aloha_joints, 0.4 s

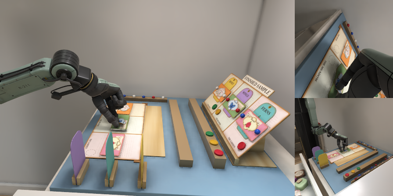R joints 17 -6 116 29 -74 -85, 547 -51 40, 44 -29 -85, 53 85 -2, 10, tips 16 21 150, 25 48 145, 8 53 77, -14 51 68. Torso joints 616. Camera 440 -684 378, 30 88 -37, 95 -31 4
[0.296, -0.100, 2.032, 0.499, -1.284, -1.484, 0.09, 0.016, 0.021, 0.150, 0.025, 0.048, 0.145, 0.008, 0.053, 0.077, -0.014, 0.051, 0.068, 0.616]

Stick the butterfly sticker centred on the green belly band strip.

[0.298, -0.100, 2.029, 0.500, -1.284, -1.486, 0.19, 0.015, 0.009, 0.150, 0.025, 0.048, 0.146, 0.008, 0.053, 0.077, -0.014, 0.051, 0.068, 0.616]
